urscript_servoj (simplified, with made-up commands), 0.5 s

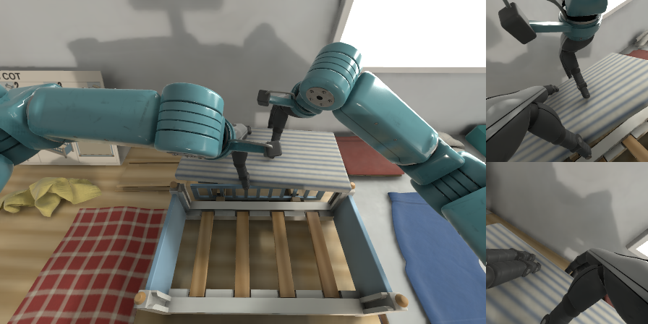R joints 74 26 -53 111 43 -99 69, 542 -75 979, -3 21 -98, 100 -5 -4, 96, tips 24 -31 115, 18 85 125, 2 84 125. L joints 99 23 -84 126 55 -90 102, 440 -3 978, -2 -21 -98, -100 5 1, 96, tips 20 -1 126, 26 -140 101, 4 -153 102. Torso joints 246. Base. Head 0 49. Camera 172 0 1297, 66 0 -75, 0 -100 0
right: servoj([1.2996, 0.4473, -0.9225, 1.9331, 0.7531, -1.7247, 1.2092])
right: rq_move(0)
right: set_thumb([0.024, -0.031, 0.115])
right: set_index([0.018, 0.085, 0.125])
right: set_middle([0.002, 0.084, 0.125])
left: servoj([1.7322, 0.4077, -1.4661, 2.1940, 0.9549, -1.5759, 1.7767])
left: rq_move(0)
left: set_thumb([0.020, -0.001, 0.126])
left: set_index([0.026, -0.140, 0.101])
left: set_middle([0.004, -0.153, 0.102])
set_torso([0.246])
set_base([0.000, 0.000, 0.0000])
set_head([-0.0007, 0.8487])

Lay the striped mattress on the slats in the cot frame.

right: servoj([1.2984, 0.4460, -0.9231, 1.9352, 0.7559, -1.7242, 1.2094])
right: set_thumb([0.023, -0.032, 0.114])
right: set_index([0.024, 0.083, 0.126])
right: set_middle([0.007, 0.083, 0.125])
left: servoj([1.7321, 0.4055, -1.4662, 2.1867, 0.9527, -1.5757, 1.7779])
left: set_thumb([0.018, -0.011, 0.128])
left: set_middle([0.004, -0.154, 0.102])
set_base([-0.015, 0.000, 0.0000])
